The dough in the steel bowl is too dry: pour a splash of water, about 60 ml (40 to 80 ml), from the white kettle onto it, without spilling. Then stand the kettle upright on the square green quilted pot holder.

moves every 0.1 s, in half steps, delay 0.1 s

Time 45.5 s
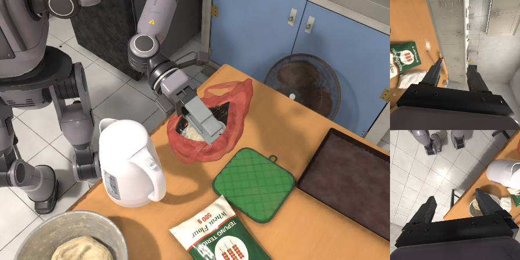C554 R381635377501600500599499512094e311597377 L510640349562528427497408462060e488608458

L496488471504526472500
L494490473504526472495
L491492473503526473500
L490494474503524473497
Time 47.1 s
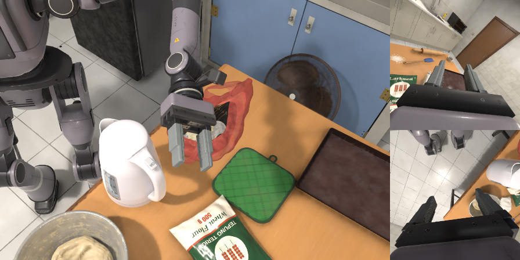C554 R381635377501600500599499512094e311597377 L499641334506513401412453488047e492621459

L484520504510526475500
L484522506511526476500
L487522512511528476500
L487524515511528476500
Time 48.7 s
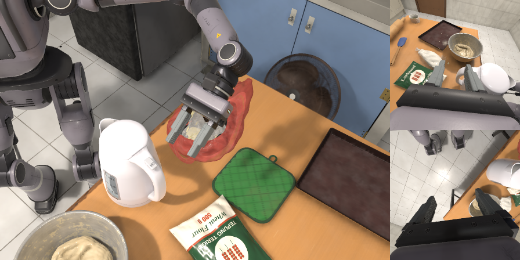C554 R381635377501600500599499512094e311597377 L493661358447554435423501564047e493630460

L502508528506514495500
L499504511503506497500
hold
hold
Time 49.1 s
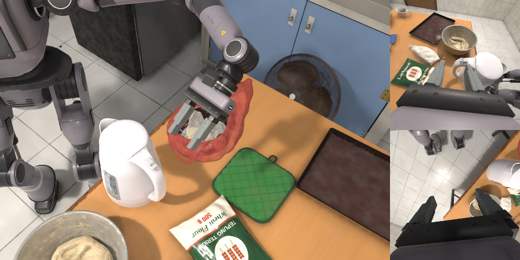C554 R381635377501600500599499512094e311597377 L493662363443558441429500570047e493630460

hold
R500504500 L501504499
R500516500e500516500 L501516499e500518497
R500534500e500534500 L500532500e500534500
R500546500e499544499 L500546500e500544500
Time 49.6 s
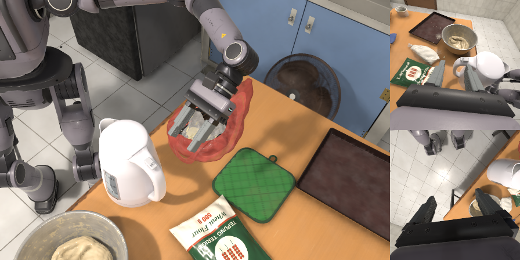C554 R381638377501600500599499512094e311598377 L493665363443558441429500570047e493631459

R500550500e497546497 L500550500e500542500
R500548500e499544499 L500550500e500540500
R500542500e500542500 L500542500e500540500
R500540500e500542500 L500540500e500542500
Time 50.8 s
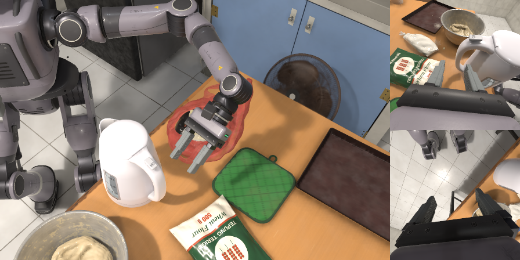C554 R381660377501600500599499512094e311622377 L493687363443557441429500570047e493655460

hold
L481520491
L461538481500502500500
L452548471
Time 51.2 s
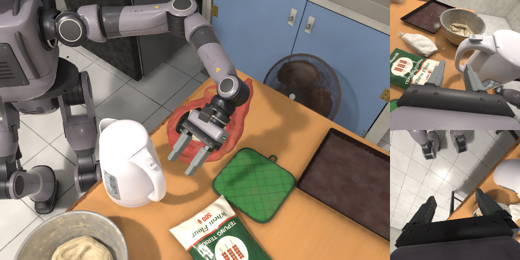C554 R381660377501600500599499512094e311622377 L491690361443558442429500570047e493655460

L453548467
L458542466
L465534467
L473526473
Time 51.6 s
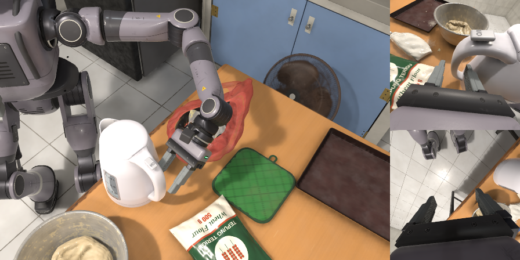C554 R381660377501600500599499512094e311622377 L481699355442558442429500571047e493662456

L480520481
L491510490
hold
hold
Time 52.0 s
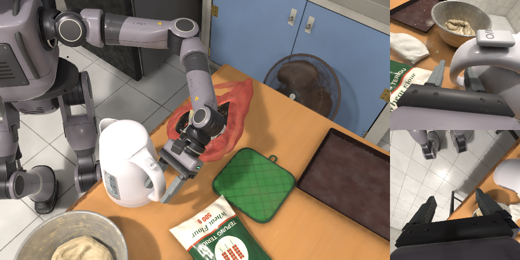C554 R381660377501600500599499512094e311622377 L477703351442558442429500571047e493667453

L501500501500500500460
L500500500500500500460
L500500500500500500460
hold
L500500500500500500460
L500500500500500500490
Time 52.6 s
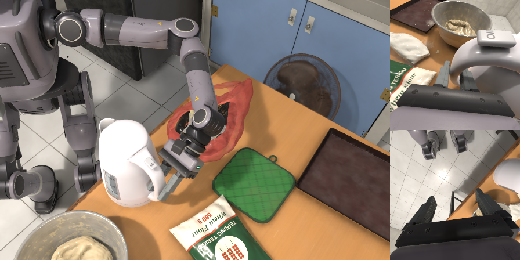C554 R381660377501600500599499512094e311622377 L478703351442557442429499571024e493667453

L500500500499500499490
L500500500497500497490
hold
hold
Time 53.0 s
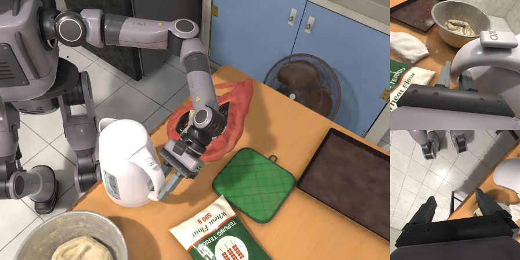C554 R381660377501600500599499512094e311622377 L478703351441557443429498571023e493668453

hold
hold
hold
L493488507
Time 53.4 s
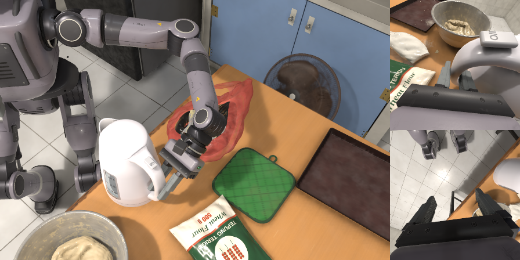C554 R381660377501600500599499512094e311622377 L478703351441557443429498571023e493668453

L485476513
L481460518
L481446518
L485432516
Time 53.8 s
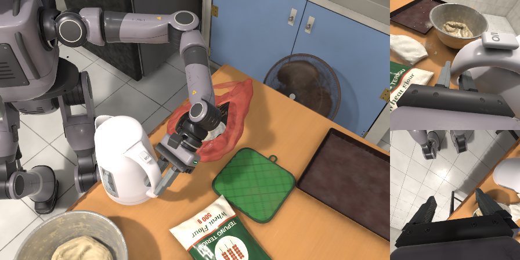C554 R381660377501600500599499512094e311622377 L475699353443558442429501571023e493662456

L489414515
R499500501 L491400514
L494394508
L497404506504500507500
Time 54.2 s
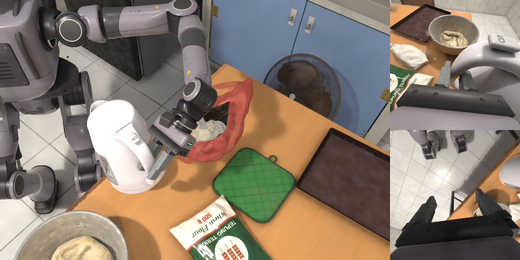C554 R381660377501600500599499512094e311622377 L473684356444558441430503571024e493655459

L498412504
L498426504504500507500
L497436503
L497460503
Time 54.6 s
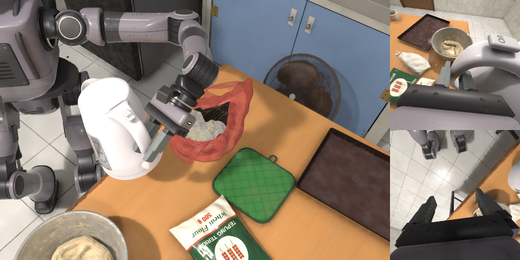C554 R381660377501600500599499512094e311622377 L473666356444558441430503571024e493662454

hold
hold
L498496504
L498494504507500507500
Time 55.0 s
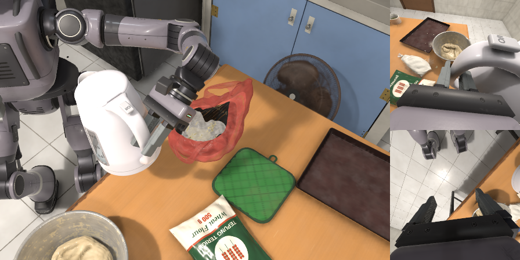C554 R381660377501600500599499512094e311622377 L473662356444558441429503571024e493664451

L498494504508500509500
L501494501507498507500
L504492496504492504500
L508490490501488504500
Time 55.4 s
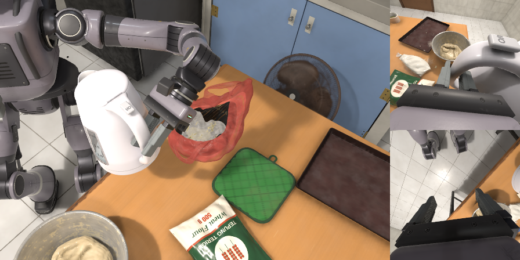C554 R381660377501600500599499512094e311622377 L473661356443558441429502570024e493665450

L510490488503486506500
L515490487504486504500
L515488484503484503500
L512486481501482504500
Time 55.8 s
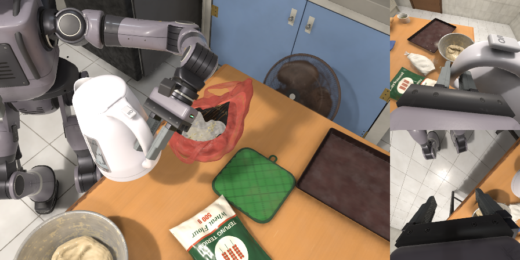C554 R381660377501600500599499512094e311622377 L475661352450558435423504563024e493665449

L512484481500482503500
L515484478499480501500
L518484478499478501500
L518482475499476501500
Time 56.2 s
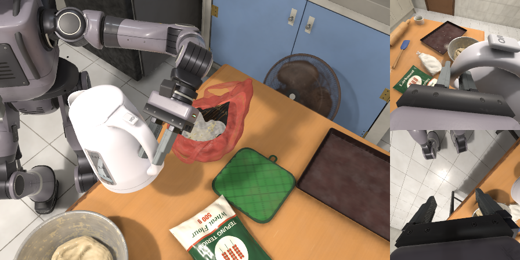C554 R381660377501600500599499512094e311622377 L479659347462557427415508551024e493666447

L517480474499476499500
L517480474496474496500
L518478473496474496500
L518476473496474496500
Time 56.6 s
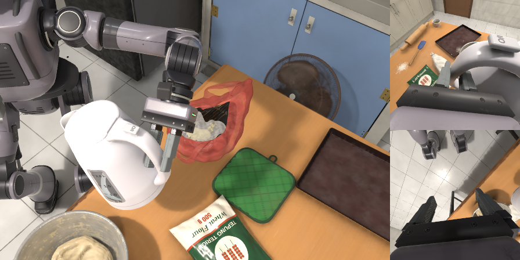C554 R381660377501600500599499512094e311622377 L483656340480556420407516534024e493666444

L515476472495472494500
L514478477496472493500
L512478478496474493500
L508478479496476490500
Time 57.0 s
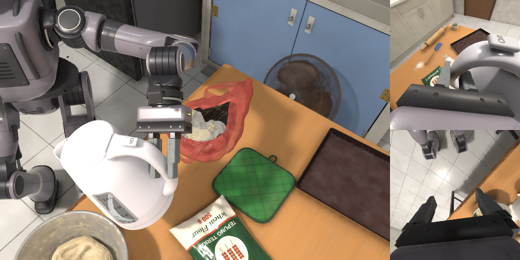C554 R381660377501600500599499512094e311622377 L487652334504554416405527513024e491667437

L507480480496476490500
L506482483498476489500
L503486486498476486500
L499492487499478484500
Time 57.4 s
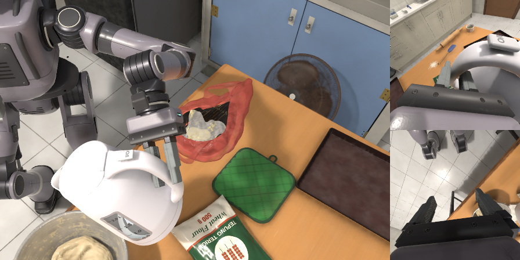C554 R381660377501600500599499512094e311622377 L490649329526550417408540495024e489667429

L498494489502478485500
L496496493504478483500
L493500495505480482500
L490500498505484482500
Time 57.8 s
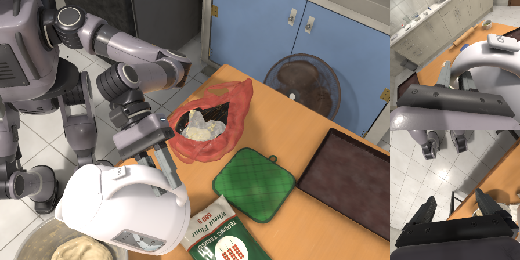C554 R381660377501600500599499512094e311622377 L490649326548545425418554480024e486667421

L489500499507486480500
L486498502504488480500
L484500504504488480500
L483500505505490482500e495486488
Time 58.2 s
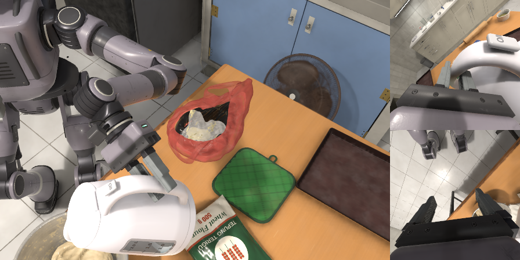C554 R381660377501600500599499512094e311622377 L488651326564538433432569474023e483667416

L484500506506492483500e498478491
L485496508506492483500e500480497
L484498506506494483500e499476496
L484496506505496485500e501468499
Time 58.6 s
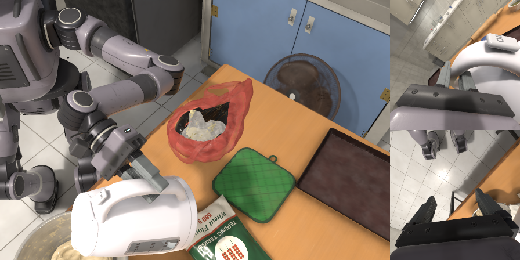C554 R381660377501600500599499512094e311622377 L486652326573531440445579474023e482664414

Re500502500 L487498506506498486500e501472501
L488496505506498486500e499476499
L487496506505498487500e497480497
L487496506503498489500e497482497
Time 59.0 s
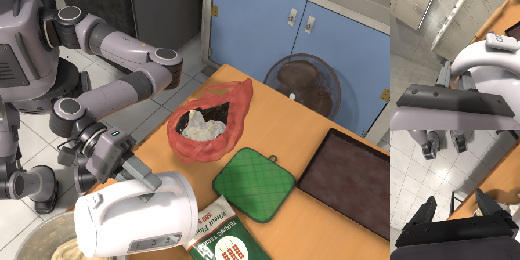C554 R381660377501600500599499512094e311622377 L483653327578525443455586477023e482659414

L490496507505500490500e497484497
L493494504505500490500e497486497
L493494504e497488497
L494494503502500496500e497490497
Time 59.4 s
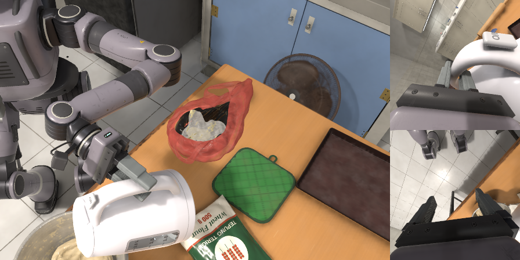C554 R381660377501600500599499512094e311621377 L481653328580522444462590479023e482655413

L497494503500500497500e499490501
hold
hold
hold
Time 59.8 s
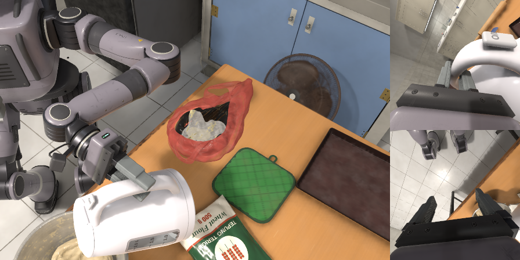C554 R381660377501600500599499512094e311623377 L481653328581521445463591480023e482654413

L497492503500500497500
hold
hold
hold
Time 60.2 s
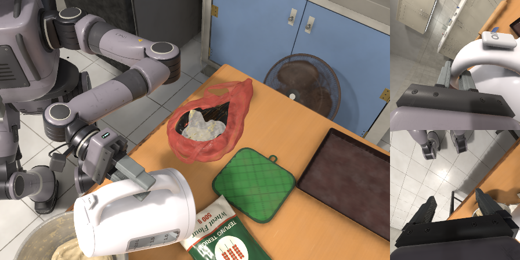C554 R381660377501600500599499512094e311622377 L481653328581520445464591480023e482654413

hold
hold
hold
hold
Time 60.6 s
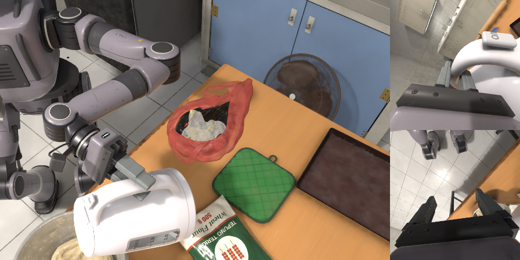C554 R381660377501600500599499512094e311622377 L481653328581520445464591480023e482654413

hold
hold
hold
hold
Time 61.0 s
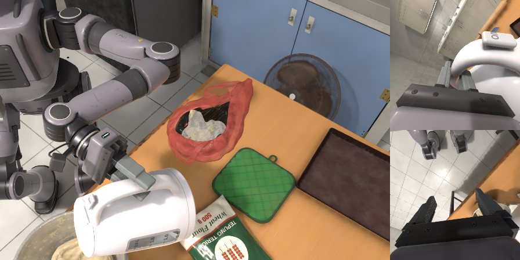C554 R381660377501600500599499512094e311622377 L481653328581520445464591480023e482654413

hold
L494490497500500497500
L493486493500500494500e493486493
L492482491502500493500e491482490
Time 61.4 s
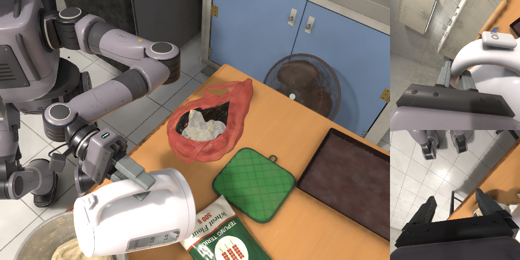C554 R381660377501600500599499512094e311622377 L481653328581520445464591481023e481654413

L492480491503500492500e491482490
L491480490503500492500e488482487
L489480488503500492500e489478491
L489482491505500493500e489480491
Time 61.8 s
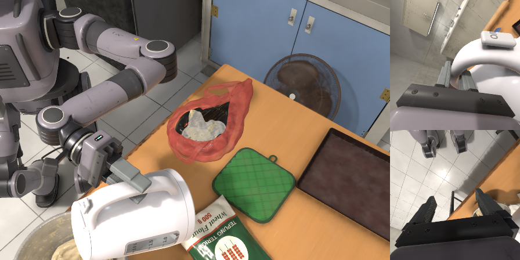C554 R381660377501600500599499512094e311622377 L479650325582517445469593482023e479650411

L492484494503500492500e492482494
L493488498502500493500e494484497
L494490500502500496500e496488498
Le497490500
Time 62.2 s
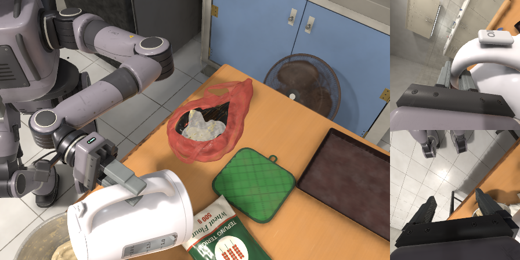C554 R381660377501600500599499512094e311622377 L478648324583514446474595485023e477646409

hold
hold
hold
hold
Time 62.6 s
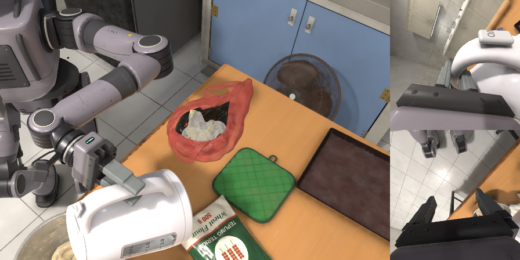C554 R381660377501600500599499512094e311622377 L477648324583514446474595485023e477645409

L499492501500500497500
L497492503
hold
L497492503
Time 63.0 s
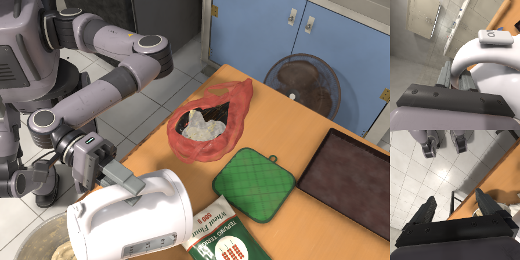C554 R381660377501600500599499512094e311622377 L477647324583514446474595485023e477645409

hold
hold
hold
hold
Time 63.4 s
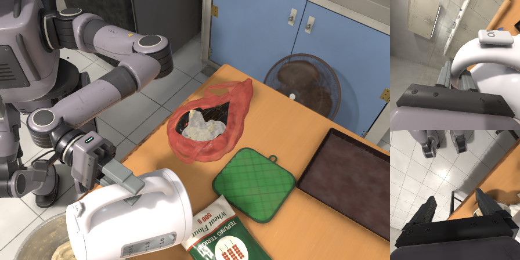C554 R381660377501600500599499512094e311622377 L477647324583514446474595485023e477645409

hold
hold
hold
L498494507502500496500
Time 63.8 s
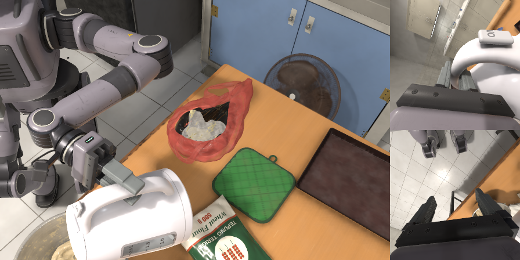C554 R381660377501600500599499512094e311622377 L477647324583514446474595485023e477645409

L498496510502500493500e503492506
L497494508502500493500e500486506
L496492504502500493500e497484503
hold
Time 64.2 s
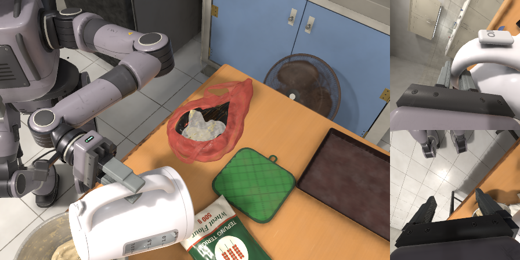C554 R381660377501600500599499512094e311622377 L477648325583512446477596486023e477644410

L497492503
hold
hold
hold
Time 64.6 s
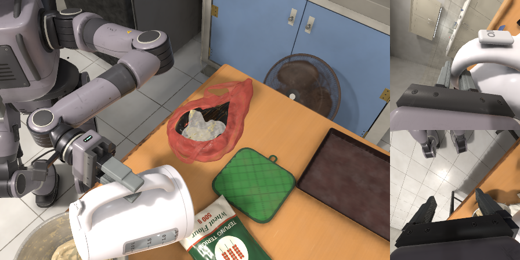C554 R381660377501600500599499512094e311622377 L477647325583512446478597487023e477643410

hold
hold
hold
L499492501
